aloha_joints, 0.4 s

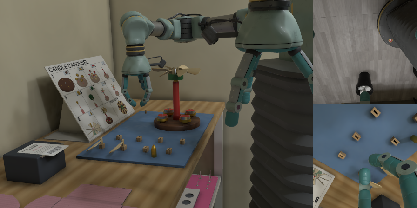R joints 82 50 -80 100 -133 116 118, 500 -287 151, -1 0 -100, 30 96 0, 83, tips 0 -119 120, 13 7 147, -13 7 147. L joints 93 64 -72 132 -123 131 -67, 348 290 255, 0 0 -100, 0 -100 0, 142, tips 0 82 147, 71 -41 147, -71 -41 147. Torso joints 427. Base. Camera 590 781 389, -13 -96 -23, -99 15 -4
[1.615, 1.116, -1.262, 2.311, -2.145, 2.279, -1.170, 1.00, 0.000, 0.082, 0.147, 0.071, -0.041, 0.147, -0.071, -0.041, 0.147, 1.425, 0.876, -1.395, 1.753, -2.329, 2.032, 2.058, 0.59, 0.000, -0.119, 0.120, 0.013, 0.007, 0.147, -0.013, 0.007, 0.147, 0.427, 0.000, 0.000, 0.000]

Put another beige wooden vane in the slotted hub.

[1.615, 1.117, -1.260, 2.313, -2.144, 2.280, -1.168, 1.00, 0.000, 0.082, 0.147, 0.071, -0.041, 0.147, -0.071, -0.041, 0.147, 1.266, 0.650, -1.375, 1.449, -2.410, 1.877, 2.205, 0.59, 0.000, -0.120, 0.119, 0.013, 0.007, 0.147, -0.014, 0.007, 0.147, 0.427, 0.000, 0.000, 0.000]
